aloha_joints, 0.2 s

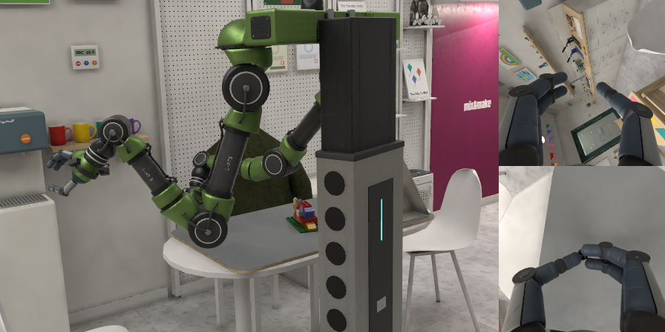R joints -7 34 57 40 -93 87, 647 -76 784, 0 0 -100, 20 -98 0, 1, tips 0 -9 129, 12 8 130, -12 11 132. L joints 46 12 135 0 -107 -45, 490 550 1113, 91 28 -29, -39 38 -84, 43, tips 0 31 145, 12 -29 146, -12 -29 146. Torso joints 589. Base. Camera -913 1263 1422, 68 -71 -20, -73 -68 -4
[0.804, 0.207, 2.359, 0.007, -1.862, -0.792, 0.34, 0.000, 0.031, 0.145, 0.012, -0.029, 0.146, -0.012, -0.029, 0.146, -0.127, 0.591, 0.993, 0.702, -1.625, 1.521, 0.01, 0.000, -0.009, 0.129, 0.012, 0.008, 0.130, -0.012, 0.011, 0.132, 0.589, 0.000, 0.000, 0.000]

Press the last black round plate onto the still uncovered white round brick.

[0.804, 0.206, 2.359, 0.007, -1.863, -0.792, 0.34, 0.000, 0.030, 0.146, 0.012, -0.030, 0.146, -0.012, -0.030, 0.146, -0.069, 0.581, 1.050, 0.645, -1.923, 1.185, 0.00, 0.000, -0.006, 0.127, 0.012, 0.006, 0.129, -0.012, 0.007, 0.129, 0.589, 0.000, 0.000, 0.000]
